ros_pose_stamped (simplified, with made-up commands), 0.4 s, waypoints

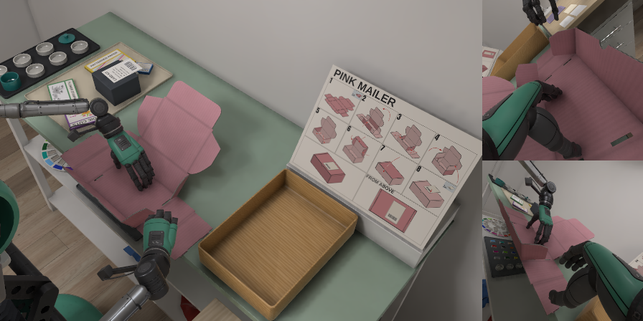R 354 -230 894, 34 34 -88, 63 61 48, 53, tips 15 13 125, 21 81 126, 4 80 126, -12 82 122, -27 80 110. L 467 33 815, 0 -3 -100, 6 100 -3, 96, tips 15 10 122, 21 -106 124, 4 -106 125, -13 -107 122, -28 -104 102. Base. Camera -13 -837 1947, 49 44 -75, 67 -74 0
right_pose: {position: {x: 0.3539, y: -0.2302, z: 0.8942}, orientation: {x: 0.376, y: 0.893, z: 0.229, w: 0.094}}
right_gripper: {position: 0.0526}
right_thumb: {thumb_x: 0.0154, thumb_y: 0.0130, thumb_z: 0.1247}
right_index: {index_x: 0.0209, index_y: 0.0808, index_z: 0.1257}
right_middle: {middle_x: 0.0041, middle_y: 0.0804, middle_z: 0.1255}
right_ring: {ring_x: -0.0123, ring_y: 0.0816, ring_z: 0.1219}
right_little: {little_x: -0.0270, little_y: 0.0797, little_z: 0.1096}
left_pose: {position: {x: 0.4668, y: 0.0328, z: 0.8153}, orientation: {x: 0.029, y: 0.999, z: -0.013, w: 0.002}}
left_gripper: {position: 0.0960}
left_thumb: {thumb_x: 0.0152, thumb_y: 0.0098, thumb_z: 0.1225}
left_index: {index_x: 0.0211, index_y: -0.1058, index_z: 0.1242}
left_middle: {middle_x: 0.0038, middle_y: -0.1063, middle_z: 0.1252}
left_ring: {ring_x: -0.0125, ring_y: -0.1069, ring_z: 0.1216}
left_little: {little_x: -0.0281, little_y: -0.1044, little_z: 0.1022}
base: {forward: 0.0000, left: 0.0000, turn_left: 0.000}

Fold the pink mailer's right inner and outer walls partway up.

right_pose: {position: {x: 0.3522, y: -0.2407, z: 0.8172}, orientation: {x: 0.370, y: 0.866, z: 0.309, w: 0.133}}
right_gripper: {position: 0.0450}
right_thumb: {thumb_x: 0.0154, thumb_y: 0.0164, thumb_z: 0.1247}
right_index: {index_x: 0.0209, index_y: 0.0750, index_z: 0.1248}
right_middle: {middle_x: 0.0041, middle_y: 0.0775, middle_z: 0.1245}
right_ring: {ring_x: -0.0124, ring_y: 0.0776, ring_z: 0.1220}
right_little: {little_x: -0.0280, little_y: 0.0803, little_z: 0.1088}
left_pose: {position: {x: 0.4641, y: 0.0375, z: 0.8054}, orientation: {x: 0.029, y: 1.000, z: 0.001, w: -0.004}}
left_gripper: {position: 0.0862}
left_thumb: {thumb_x: 0.0155, thumb_y: 0.0080, thumb_z: 0.1228}
left_index: {index_x: 0.0211, index_y: -0.1057, index_z: 0.1242}
left_middle: {middle_x: 0.0055, middle_y: -0.0942, middle_z: 0.1273}
base: {forward: 0.0001, left: 0.0000, turn_left: 0.000}
